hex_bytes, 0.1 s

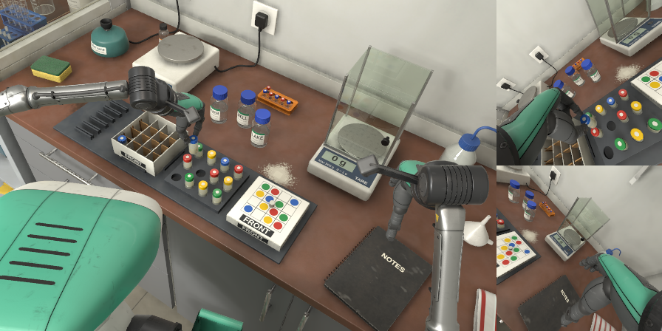R 307 585 428, 1 100 0, 30 0 95, 96, tips 15 -12 123, 21 106 124, 4 106 125, -13 107 122, -28 104 102. L -75 703 691, 4 100 -1, -56 1 -83, 6, tips 15 -32 124, 16 -62 126, 7 -44 67, -10 -41 60, -21 -40 54. Base. Camera 1724, 6 76 65, 100 -8 0

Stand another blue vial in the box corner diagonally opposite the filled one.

80080080080080080000080080080080080080080080080080080080080080080075179F7EE81382B663FFF80C7F280080C81E7F98017FC7EC8017F77E78027F67EF800800800
